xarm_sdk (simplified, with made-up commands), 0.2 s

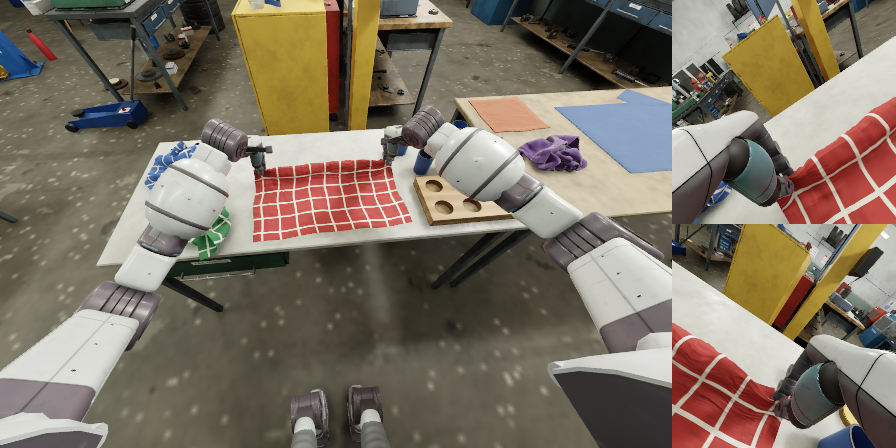R 836 -266 872, 9 0 -100, 100 1 9, 0, tips 20 46 154, 30 61 155, 5 59 154. L 820 208 877, 8 1 -100, -100 -2 -8, 0, tips 20 -44 154, 28 -62 155, 5 -61 154. Base. Camera 179 -6 1444, 55 -5 -84, -9 -100 0
right.set_servo_cartesian([835.9, -266.1, 871.8, 175.0, 0.2, 90.7])
right.set_gripper_position(0)
right.move_thumb(20.3, 45.8, 153.6)
right.move_index(30.3, 61.4, 154.6)
right.move_middle(4.7, 58.8, 153.9)
left.set_servo_cartesian([819.7, 207.6, 877.1, -175.3, 0.5, -88.9])
left.set_gripper_position(0)
left.move_thumb(19.8, -43.9, 153.6)
left.move_index(28.4, -62.3, 154.7)
left.move_middle(5.4, -60.7, 153.7)
base.move(0.0, 0.0, 0.0)

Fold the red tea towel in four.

right.set_servo_cartesian([818.2, -267.5, 886.9, 173.5, 0.4, 90.7])
right.move_thumb(24.8, 77.4, 140.4)
right.move_index(28.3, 41.3, 145.1)
right.move_middle(6.5, 50.6, 149.3)
left.set_servo_cartesian([807.0, 206.8, 884.1, -173.8, 0.4, -88.9])
left.set_gripper_position(3)
left.move_thumb(24.8, -76.0, 141.1)
left.move_index(28.8, -40.4, 145.1)
left.move_middle(6.5, -52.8, 149.3)
base.move(0.1, 0.0, 0.0)
